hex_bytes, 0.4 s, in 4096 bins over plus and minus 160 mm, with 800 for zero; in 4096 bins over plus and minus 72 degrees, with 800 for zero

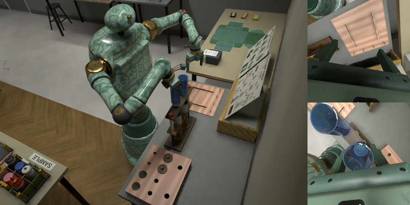R 33 792 847, 29 94 18, 53 0 -85, 58. L 182 938 1228, 0 100 0, 89 0 45, 100. Base. Camera 1234, -8 72 69, 99 11 0

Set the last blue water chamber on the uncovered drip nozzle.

7B97FE8D180C7F8804911800800800800800800167800800800
